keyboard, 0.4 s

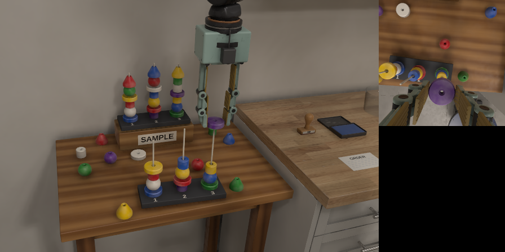R 92 465 925, 0 100 0, 97 0 25, 51. Base. Camera 720, 2 47 88, 100 -5 0

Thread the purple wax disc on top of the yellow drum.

> f7 s1 x6
